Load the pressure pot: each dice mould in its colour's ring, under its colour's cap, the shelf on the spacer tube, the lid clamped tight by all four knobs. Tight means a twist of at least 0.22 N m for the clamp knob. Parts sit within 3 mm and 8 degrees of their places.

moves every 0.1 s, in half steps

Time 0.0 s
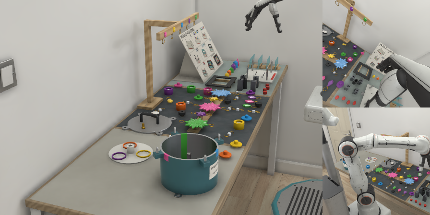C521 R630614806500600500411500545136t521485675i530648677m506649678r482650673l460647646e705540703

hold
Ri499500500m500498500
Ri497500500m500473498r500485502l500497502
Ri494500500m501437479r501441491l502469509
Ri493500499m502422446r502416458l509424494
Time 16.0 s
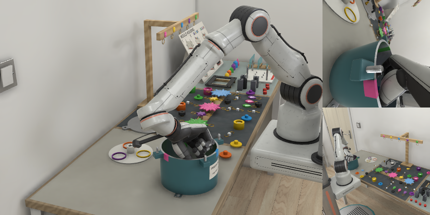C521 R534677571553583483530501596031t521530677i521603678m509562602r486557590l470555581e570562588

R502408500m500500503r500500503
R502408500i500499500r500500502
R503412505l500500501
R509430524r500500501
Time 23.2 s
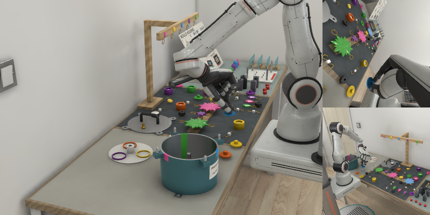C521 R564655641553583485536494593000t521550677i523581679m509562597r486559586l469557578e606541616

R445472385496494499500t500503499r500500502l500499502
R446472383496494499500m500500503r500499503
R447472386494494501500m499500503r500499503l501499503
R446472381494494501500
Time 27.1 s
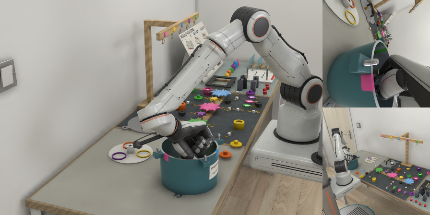C521 R534677571555583489524497597000t521550677i523581679m509562601r486558590l470556581e570563586

Ri501494498m500500496r500500496
Rt500505499i500495498m500500496r500501497l500501497
Rt500502499i500498499m500500499r500500499l500500499
Rt500500499i500500501m500500502r500500502l500499502
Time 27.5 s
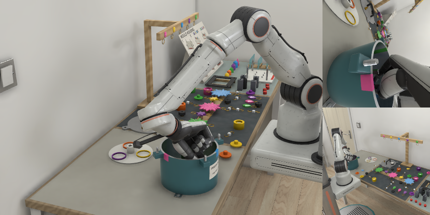C521 R534677571555583489524497597000t521550677i523581678m509562596r486558586l470557577e570563586

Rt500499500i500501501m500500503l500499502
Rt500498500i500502500
Rt500498500i500502499
Rt500497500i500503499
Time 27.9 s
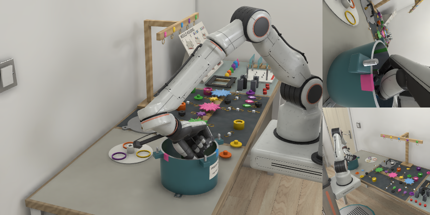C521 R534677571555583489524497597003t521548677i523582679m509562599r486558588l469556579e570563586

Rt500492500i499509500m500500502r500499502l501500502
Rt500488500i499514500m500500503r500500503
Rt500484500i499517500m500500503l501500502
Rt500483500i499517500m500500503r500500503l500500503
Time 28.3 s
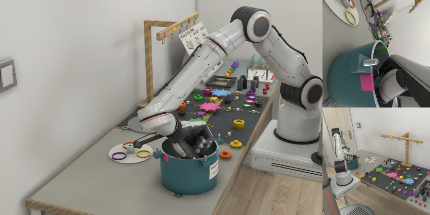C521 R534677571555583489524497597021t521537677i522596678m509562602r486558590l470556581e570563586

Rt500482500i499517500
Rt500488500m500500502r500499502
Rt500494500r500500502l501499501
hold
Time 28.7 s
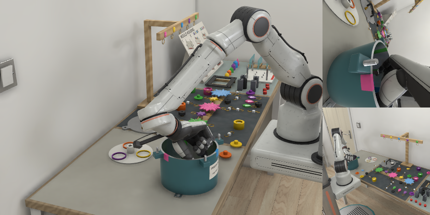C521 R534677571555583489524497597046t521520677i521612678m509562605r486557593l470556584e570563586

hold
hold
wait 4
R502482500
R502454500
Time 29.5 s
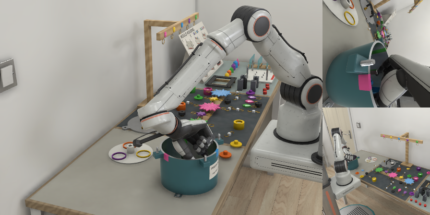C521 R534674571555583489524497597046t521520677i521612678m509562605r486557594l470555585e571563586

R502428500
R502414500
R503416507500502498500
R505430515500504498500
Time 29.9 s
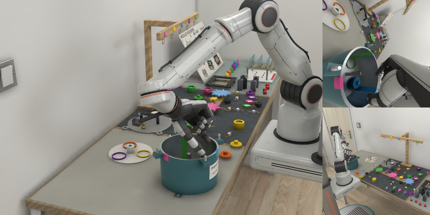C521 R534657572554583488526497597046t521520677i521612678m509562605r486557594l470555585e577557590

R508448540500510500500
R514464574499518504500
R519478602501526506500
R522488615503532507500
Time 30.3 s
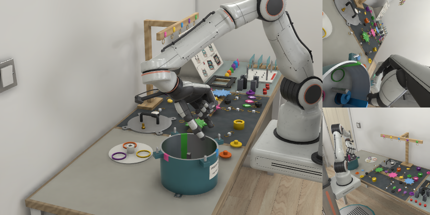C521 R536651585549585481538499593046t521520677i521612678m509562605r486557594l470555585e584550600

R521498618504536509500
R522502623506540511500
R523504619508542512500
R524504615508542512500
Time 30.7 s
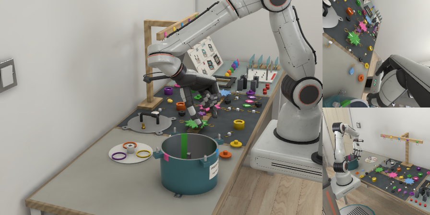C521 R540651610535589470563501577046t521520677i521612678m509562605r486557594l470555585e592545612

R524506615510544512500
R522506613512548513500
R522508616512552513500
R522508613510552512500
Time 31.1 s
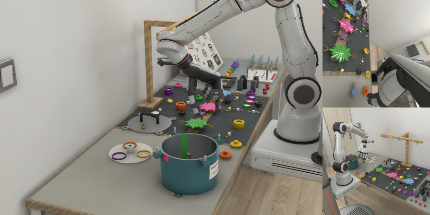C521 R543653637511593466589505545046t521520677i521612678m509562605r486557594l470555585e598543620

R524508613510554512500
R525508611512556511500
R521508608510558510500
R520510612510560510500
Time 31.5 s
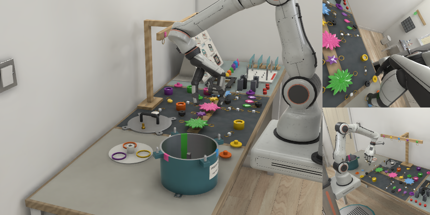C521 R547656662489595472599512503046t521520677i521612678m509562605r486557594l470555585e601543627

R521510610509560508500
R519508612507562507500
R518508614505564507500
R519510612505564507500
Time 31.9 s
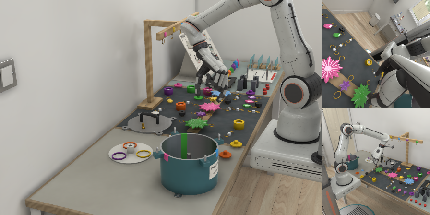C521 R549658687474595484589517457046t521520677i521612678m509562605r486557594l470555585e600545638

R518510614503564507500
R516510615500564508500
R516510615498564508500
R517510620498564508500
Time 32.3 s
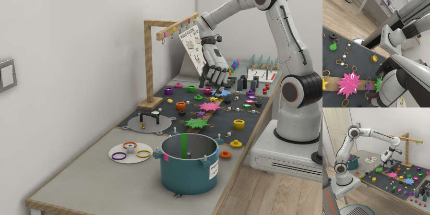C521 R552660714466594498557519420046t521520677i521612678m509562605r486557594l470555585e600551654

R515508621496564509500
R512508623494564511500
R514510625493562513500
R516510626493560515500
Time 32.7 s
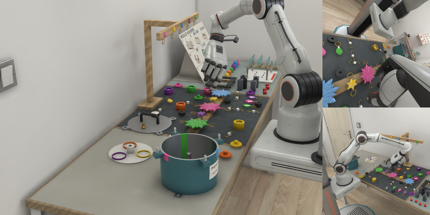C521 R555663742462592509512515402046t521520677i521612678m509562605r486557594l470555585e603563673

R514510625493556517500
R513510627492554519500
R512514625494552521500
R512518623495548524500
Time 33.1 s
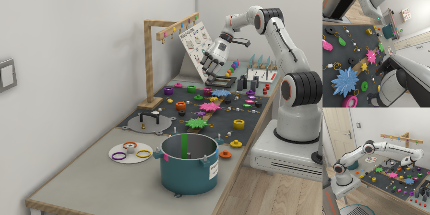C521 R558665770457588518471505404046t521520677i521612678m509562605r486557594l470555585e609582690

R512526604497538524500
R508534575500526518500
R503542545504516513500
R498546520
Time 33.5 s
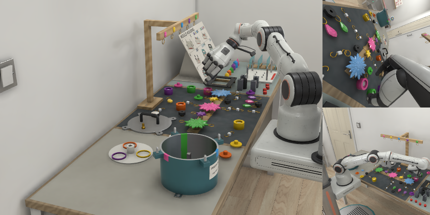C521 R560674785451584523454498411046t521520677i521612678m509562605r486557594l470555584e614602700

R495538503505502503500
R495520497
R496504497
hold
hold
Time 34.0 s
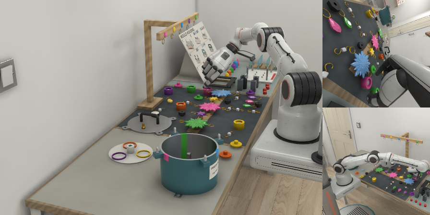C521 R559678786450583525454499411046t521520677i521612678m509562605r486557594l470555584e614603700

hold
hold
hold
R499496494
hold
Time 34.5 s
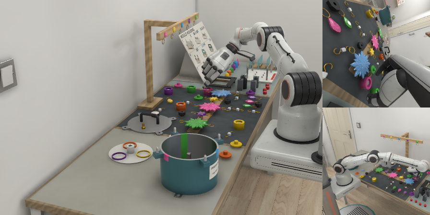C521 R559678785450583525454499411046t521520677i521612678m509562605r486557594l470555584e614602700

hold
hold
R497516495t500508500i500494500
R495534495t500513500i500489500
